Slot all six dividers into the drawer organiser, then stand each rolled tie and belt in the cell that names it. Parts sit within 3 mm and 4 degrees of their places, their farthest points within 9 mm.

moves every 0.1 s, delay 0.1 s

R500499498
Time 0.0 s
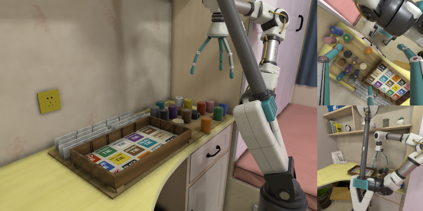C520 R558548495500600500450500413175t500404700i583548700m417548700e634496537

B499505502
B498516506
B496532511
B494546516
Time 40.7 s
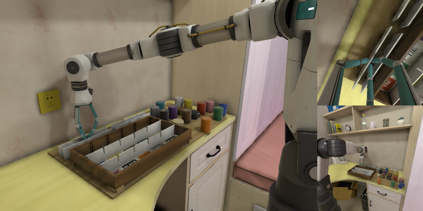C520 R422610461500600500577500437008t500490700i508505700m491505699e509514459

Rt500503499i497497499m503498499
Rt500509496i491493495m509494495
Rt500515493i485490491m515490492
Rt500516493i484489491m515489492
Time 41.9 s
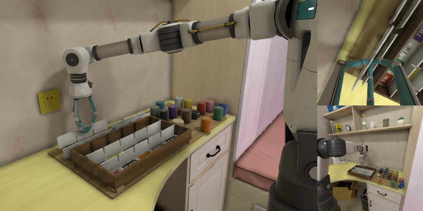C520 R422600461500600500577500437000t500492699i504504698m495504698e511509463

hold
hold
R501497499
hold
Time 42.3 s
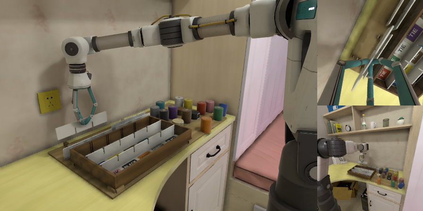C520 R422592460500600500577500437000t500492699i504504698m495504698e511506465

hold
R507497492500493500500i487487492m512488493
R514496485500486500500
R519496481501479500500
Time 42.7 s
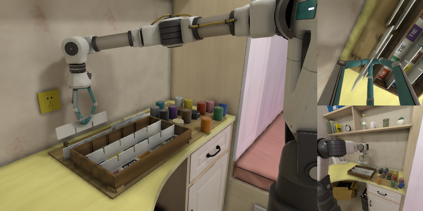C520 R423592460500600500578500438000t500492699i504503698m495503698e512506465

R521496479500476500500
R521496479500475500500
R521497479500475500500
R520497480500475500500t500515494i488487493m511488494e509496511
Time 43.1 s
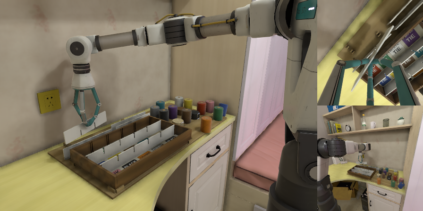C520 R429591454500600500592500460000t500492699i504503698m495503698e516505471

R519497480500476500500
R519497480500476499500
R519498481500475499500
R519498481500475499500
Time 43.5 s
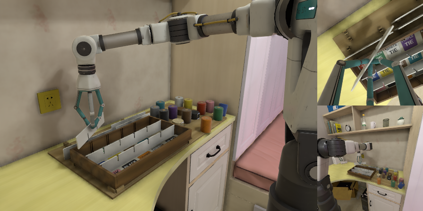C520 R435591447499600500599501488000t500491699i504503698m495503698e520503475

R518498482499475500500
R518498482499476500500
R517499482500475500500
R518499482500475499500
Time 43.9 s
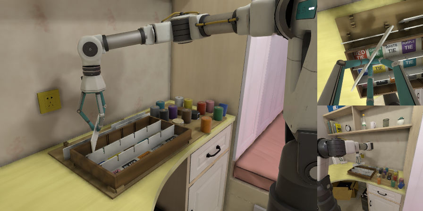C520 R441591441500600500598500518000t500491699i504503698m495503698e522503478

R518499481500475499500i489486493m510488494
R518499481500476500500
R518500481500476500500
R518502482499475501500
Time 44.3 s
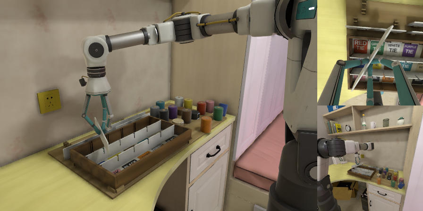C520 R447591435500600500589500545000t500491699i504503698m495503698e523503479

R518504482499475501500
R517507483499476502500
R516508484498479502500t500516494m509488495
R511506489498486501500
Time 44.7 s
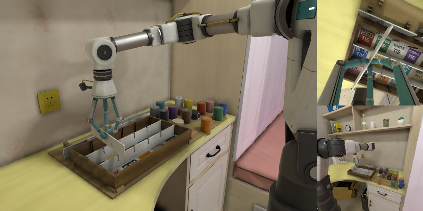C520 R453592430499600499572502569000t500491699i504503698m495503698e526503481

R506503494499493500500
hold
hold
hold
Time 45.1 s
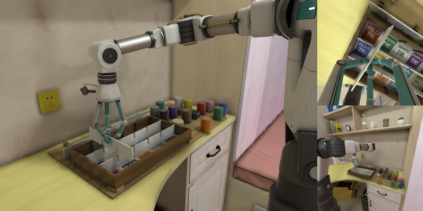C520 R455594427498600497563503578000t500491699i504503698m495503698e527505481

R501501500499500500500
R500504501498500499500i490486494m508488495
R500506501
R500507500
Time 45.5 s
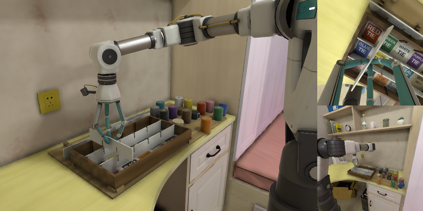C520 R455595427499600496563504578000t500491699i504502698m495502698e527505482

R501507499
R501507499
R501507499
R500506499
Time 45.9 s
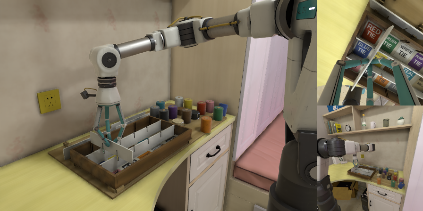C520 R455598427499600496563504578000t500491699i504502698m495502698e527507481

hold
R501502498
hold
hold
Rt500509497i495493497m504494498
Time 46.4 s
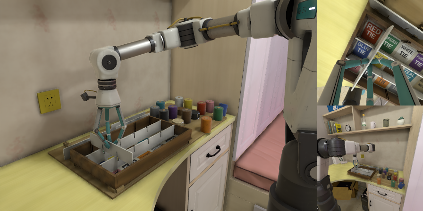C520 R455599427499600496563504578000t500491699i504502698m495502698e527508481

Rt500499500i499500500m500500501
Ri501500500m499500500
Rt500499500i501501500m498501500
Rt500499500i502501500
Rt500498500i503501500m497501500
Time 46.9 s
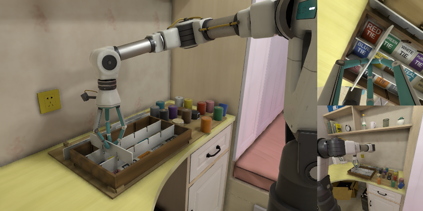C520 R455600427499600496563504578005t500488699i506504699m493504699e527508481

R500499499t500492500i509505500m492504500
Rt500493500
Rt500496500i506504501m494504501
Ri503501501
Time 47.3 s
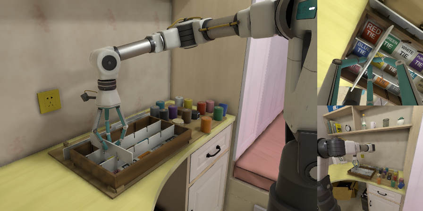C520 R455600427499600496563504578022t500481699i514508699m486508699e527508481

R501490498t500495500i506503501m494504501
R500475498t500490500i510506500m490506500
R496467494502500500500t500485500i514508500m486508500
R490473487503501500500t500484500i515509500m485509500
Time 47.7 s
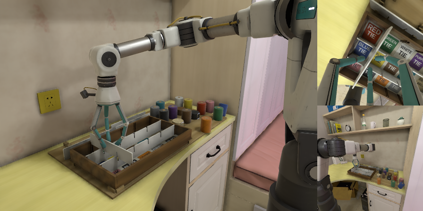C520 R455595427499600496563504578040t500473699i522513700m477513699e527507481

R487487483504501500500t500484500i515508500m486508500
R488499485
R493505491503500500500m495503500
R498509496
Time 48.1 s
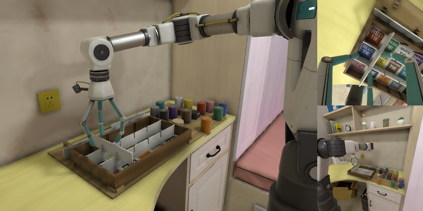C520 R451591423499600499564501577076t500455699i539522700m462522699e522504477

R500514498
R501522499500500500500e499509497
R501527500
R501531500
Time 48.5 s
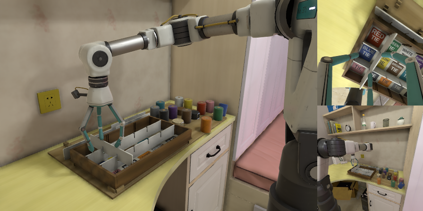C520 R451596422499600500563500577078t500455699i539522700m461523699e520505475

R501526500
R501516499
R501507499
Ri500501500
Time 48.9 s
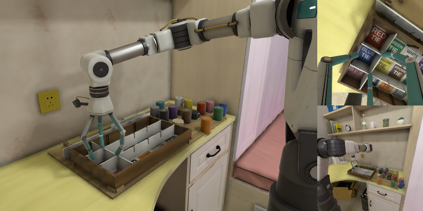C520 R451603423499600500563500577078t500455699i539522699m461523699e520509474

hold
Rm500500501
R501503499
R500494501500502500500
R499485503500505501500t500503500i498499501m502499501
R495483508500512501500t500508500i493496500m507496500
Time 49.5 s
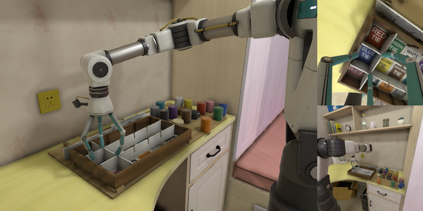C520 R451603423500600500564500577078t500455699i539523699m461523699e520509474

R493487511500518501500t500512500i490494500m510494500
R490495515500522500500t500512500i490494500m510494500
R489499516500523500500t500512500i490494500m510494500
R489500516500524500500t500512500i490494500m510494500
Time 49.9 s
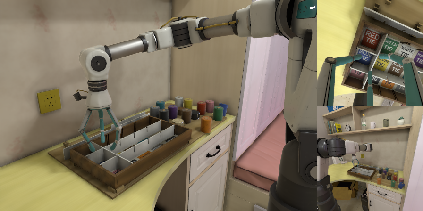C520 R448599426500600500576500565055t500467700i530517699m470517699e520507475

R489500516500524500500t500512500i490494500m510494500
R489501516500524501500t500505500i490494500m510494500
R489501516500524501500t500505500i496497500m504498500
R489501516500524501500t500501500i499500500
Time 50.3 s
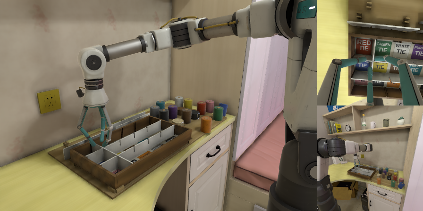C520 R444600432500600500591500541027t500481700i517510700m483510700e520508475

R489500516500524500500t500506498i495497498m505497498
R489500516500523500500t500502500i498499500m502499500
R489500516500523500500t500504499i495497499m505497499
R489500516500523500500t500508498i490494497m510494497
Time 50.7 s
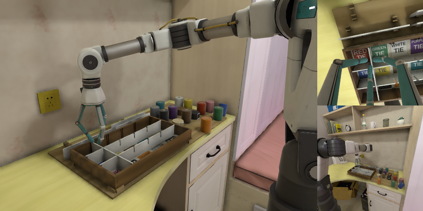C520 R440600438500600500599500514016t500486698i513507698m487507698e520508474

R489501516500524500500t500499501i501500501m499500501
R489501516500524500500
R490501516501524501500
R490500516501523501500
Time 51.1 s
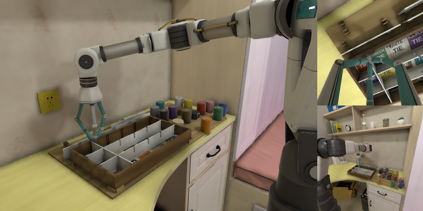C520 R436601444500600500599500486014t500486699i511506699m489506699e519509473

R490500516500523501500
R489501516500524500500
R489501516500524500500
R489501515500523500500
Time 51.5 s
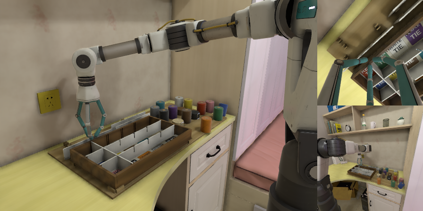C520 R432602450499600500591500459018t500485700i513507700m487507700e518510472

R491500514500520500500
R494499509500514500500
hold
hold
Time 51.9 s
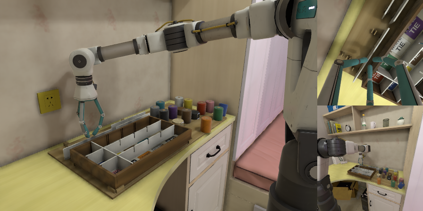C520 R429602455500600499579500438018t500485700i513507700m487507700e516510469

hold
R501507499
R501516499501500500500t500504500i497499500m503499500
R501523498t500506500i495497500m505498500
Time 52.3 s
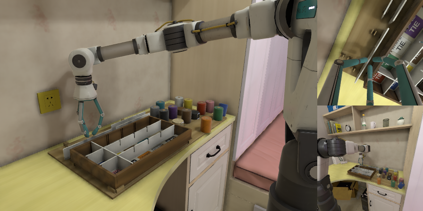C520 R428602455500600500577500436018t500485700i513507700m487507700e515511469

R500522499t500506500i495497500m505497500
R501515499t500506500i495497500m505497500
Rt500501500i499500500m505497500
Rm505497499
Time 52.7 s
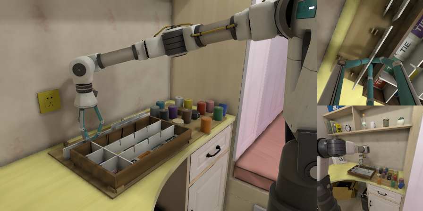C520 R428610455500600500577500436006t500491700i508505700m492505700e515514466

R501500499t500505498i496497498m503497498
Rt500512496i489493495m509493495
Rt500517494i482489492m516490492
Rt500518493i482488491m519488490
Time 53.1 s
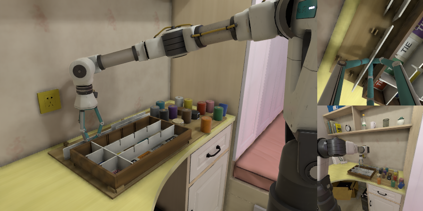C520 R428611455500600500577500436003t500492700i506505699m495504699e515515466

R501497499i483488492m518487491
R501488499t500516494
R501477499m517487492
R501464498
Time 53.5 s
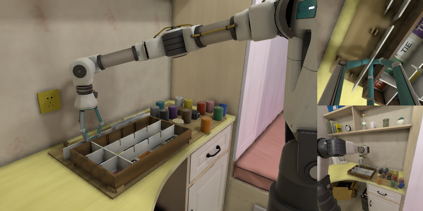C520 R428610455500600500577500437000t500493699i504505699m496504699e515514466

R501458498
R501459498
R501464499
R502476498
